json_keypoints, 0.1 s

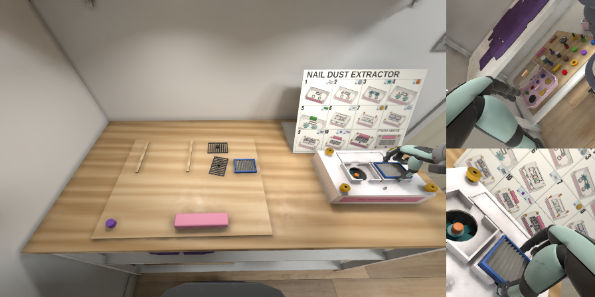R 465 -521 886, -5 1 -100, 100 1 -5, 34, tips 13 7 105, 12 70 105, 5 38 53. L 70 331 469, 0 0 -100, -100 0 0, 81, tips 13 10 103, 18 -89 104, 3 -89 105. Base. Head 0 38. Camera 172 -1 1312, 66 0 -75, 0 -100 0
{"right": {"points": [471.4, -522.1, 1005.5, 437.8, -521.6, 887.2, 491.8, -521.3, 884.2], "thumb": [12.9, 7.2, 104.6], "index": [12.4, 70.2, 105.3], "middle": [5.2, 37.5, 52.9]}, "left": {"points": [70.0, 330.6, 589.2, 19.4, 330.9, 469.4, 120.0, 330.9, 469.1], "thumb": [12.7, 10.3, 103.3], "index": [17.8, -89.0, 104.3], "middle": [3.4, -89.5, 105.3]}, "base": [0.0, 0.0, 0.000], "head": [0.000, 0.662]}

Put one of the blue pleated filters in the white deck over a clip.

{"right": {"points": [464.6, -521.9, 998.7, 444.8, -521.3, 878.8, 483.8, -521.0, 878.7], "thumb": [13.7, 25.5, 102.7], "index": [13.8, 54.2, 103.6], "middle": [5.2, 37.1, 53.2]}, "left": {"points": [70.2, 330.5, 589.2, 19.6, 330.9, 469.4, 120.2, 330.9, 469.1]}, "base": [0.0, 0.2, 0.000]}
